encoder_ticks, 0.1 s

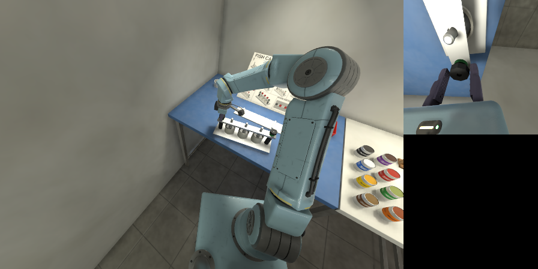R joints 11 36 41 103 -45 61 -52, 536 156 120, 1 1 -100, -98 19 0, 41. Torso joints 507. Camera 14 194 637, 61 8 -79, 13 -99 0
2172,2454,2520,3218,1535,2740,1451,41,507

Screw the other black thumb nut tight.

2223,2475,2584,3221,1483,2768,1175,41,507
